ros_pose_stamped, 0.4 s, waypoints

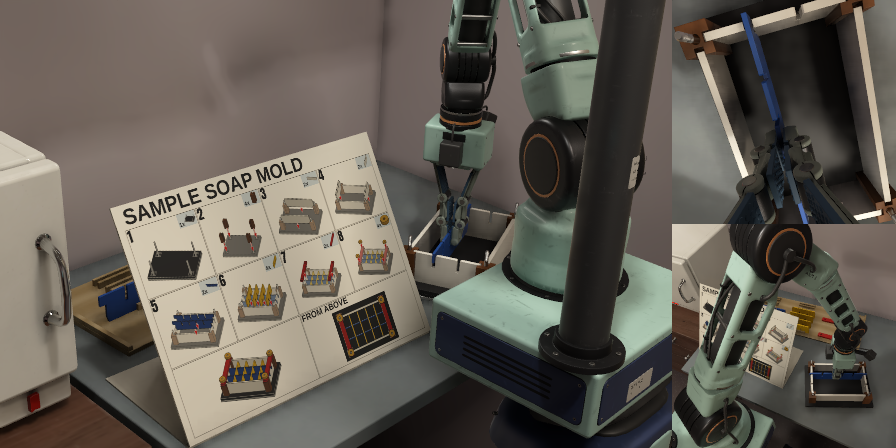R 364 -215 69, -1 0 -100, -92 -38 1, 3. Base. Camera -543 996 796, 62 -65 -43, -71 -70 3
pose: {position: {x: 0.3642, y: -0.2153, z: 0.0692}, orientation: {x: 0.831, y: -0.557, z: -0.004, w: 0.002}}
gripper: {position: 0.0028}
base: {forward: 0.0000, left: 0.0000, turn_left: 0.000}

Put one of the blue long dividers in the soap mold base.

pose: {position: {x: 0.3643, y: -0.2152, z: 0.0593}, orientation: {x: 0.830, y: -0.558, z: 0.000, w: -0.002}}
gripper: {position: 0.0000}
base: {forward: -0.0008, left: 0.0008, turn_left: 0.000}
